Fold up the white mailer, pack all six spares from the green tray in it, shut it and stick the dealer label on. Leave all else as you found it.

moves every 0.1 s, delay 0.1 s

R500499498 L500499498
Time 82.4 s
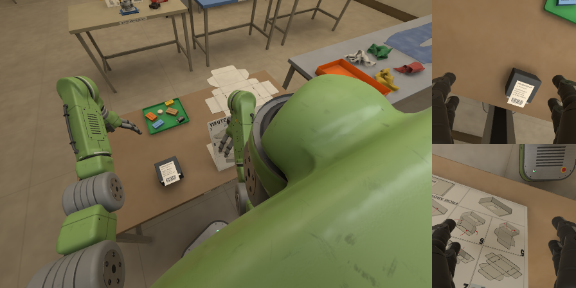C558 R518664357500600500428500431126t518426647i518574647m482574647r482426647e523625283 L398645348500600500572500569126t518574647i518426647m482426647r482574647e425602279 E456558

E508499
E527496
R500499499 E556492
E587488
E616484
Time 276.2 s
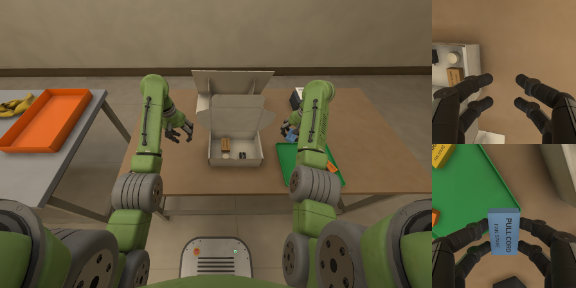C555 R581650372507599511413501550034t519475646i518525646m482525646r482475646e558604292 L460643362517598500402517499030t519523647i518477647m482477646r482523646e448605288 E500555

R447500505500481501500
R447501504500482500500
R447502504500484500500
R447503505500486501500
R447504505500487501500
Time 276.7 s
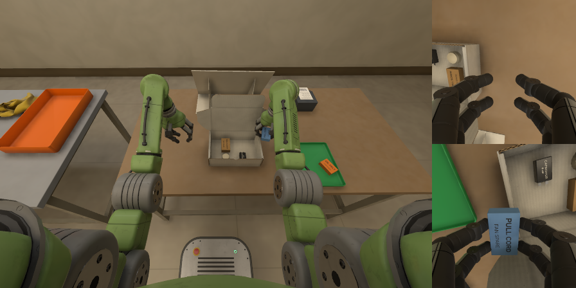C555 R552651375503599512402501519034t519475646i518525646m482525646r482475646e548606291 L460643362517598500402517499030t519523647i518477647m482477646r482523646e448605288 E500555

R448505505500487501500
R452504504500488501500
R470502502500493501500
R489500500
hold
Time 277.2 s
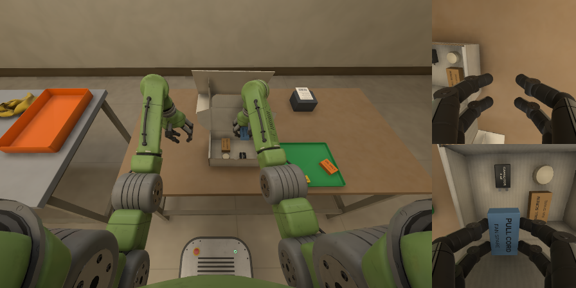C555 R530654377501599512400501500034t519475646i518525646m482525646r482475646e540605294 L461643362517598500402517499030t519523647i518477647m482477646r482523646e448605288 E500555

hold
hold
hold
R501500499
hold
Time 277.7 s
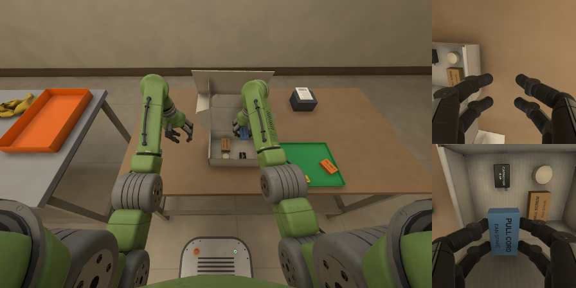C555 R529654377500599512400500501034t519475646i518525646m482525646r482475646e539605294 L460643362517598500402517499030t519523647i518477647m482477646r482523646e448605288 E500555

R501500499
hold
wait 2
R500515498
R500531498
R501538499
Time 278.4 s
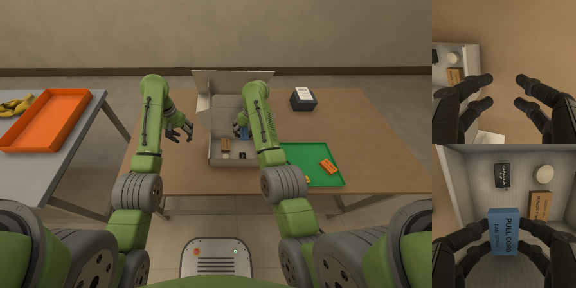C555 R530656377500599512400500501034t519475646i518525646m482525646r482475646e540607294 L460643362517598500402517499030t519523647i518477647m482477646r482523646e448605288 E500555

R501537500
R500535499
R500531499
R500522499
R500514498t500510497i501486496m501485496r501515495
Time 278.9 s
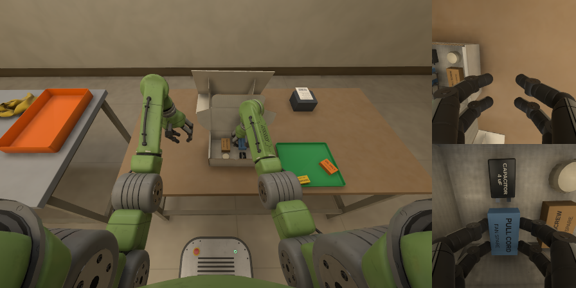C555 R530676377500599512400500501034t519475646i518525646m482525646r482475646e540615293 L460643362517598500402517499030t519523647i518477647m482477646r482523646e448605288 E500555

R500507498t500503499i500495499m500495499r500505499
Rt500499500i500501500m500501500r500499500
Rt500499500i500501500m500501500r500499500
Rt500498500i500502500m500502500r500498500
Rt500498500i500502500m500502500r500498500
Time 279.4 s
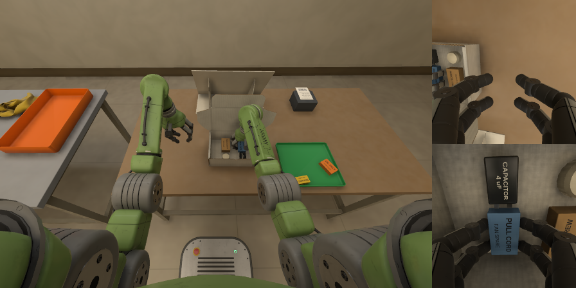C555 R530680377500599512400500501038t519473646i518528646m482527647r482473647e540616293 L460643362517598500402517499030t519523647i518477647m482477646r482523646e448605288 E500555

Rt500494500i500505500m500505500r500494500
Ri500505500m500505500r500494500
hold
Rt500498500r500498500
hold
Rm500501500
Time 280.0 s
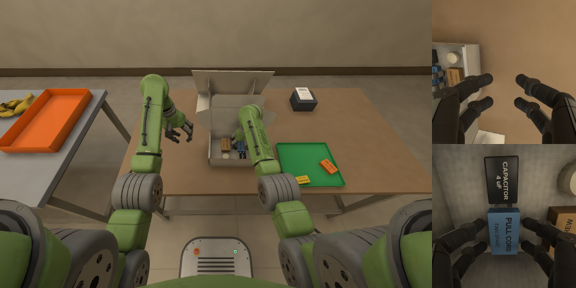C555 R530680377500599512400500501050t519467646i518533646m482533647r482467647e540616293 L460643362517598500402517499030t519523647i518477647m482477646r482523646e448605288 E500555

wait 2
R500478499
R500457499
R500449499
R504452497500501500500t500497500i500503500m500503500r500497500
R516461494499506500500t500491500i500509500m500509500r500491500
